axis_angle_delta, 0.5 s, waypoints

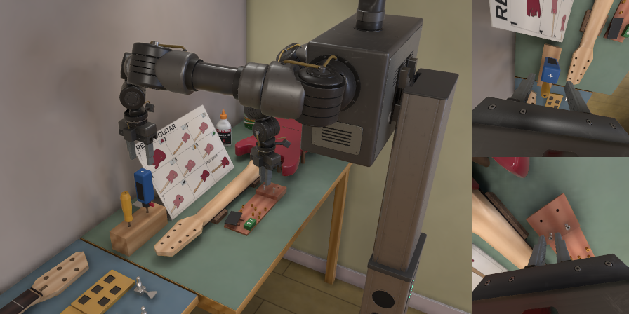R 395 -163 63, -1 0 -100, -94 35 1, 19. L 635 205 273, 0 0 -100, -100 2 0, 60. Base. Camera -230 1084 951, 45 -75 -49, -86 -51 -1

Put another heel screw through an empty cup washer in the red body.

right position: 0.1 0.2 -1.3; rotation: 0.05 -0.78 -0.62 0.1
left position: 0.0 0.0 0.0
base: 0.0 0.0 0.0
